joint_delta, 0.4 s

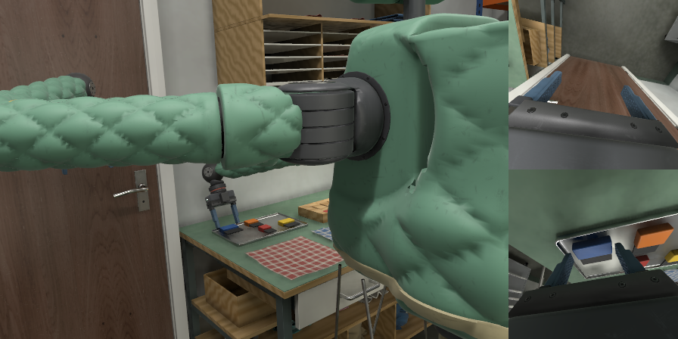R joints 75 12 -90 49 96 -97 -143, 917 -47 835, -43 0 -90, 0 -100 0, 77. L joints 93 66 -84 102 93 -98 36, 755 467 1159, 0 0 -100, 0 100 0, 110. Torso joints 737. Base. Camera -430 707 1346, 82 -54 -19, -56 -83 -6

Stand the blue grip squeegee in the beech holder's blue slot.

R496498500495496503497500 B500500500
